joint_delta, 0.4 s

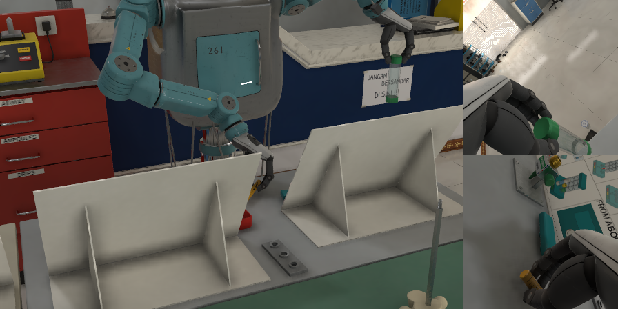R joints 73 28 -110 108 17 -57 60, 428 -47 27, 16 -16 -97, 70 71 0, 10, tips 15 32 124, 24 56 125, 6 57 126. L joints 139 45 -132 111 90 -100 138, 451 348 326, 0 0 -100, -9 -100 0, 24, tips 14 -27 124, 24 -67 125, 6 -66 125. Torso joints 333. Base. Camera 1703 -603 684, -86 33 -38, 37 93 -3

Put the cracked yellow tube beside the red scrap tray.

R483496500479484513503490t500505499i499498500m500497499 L500499500499500500500485t501485496i498506498m501507497 B500500500
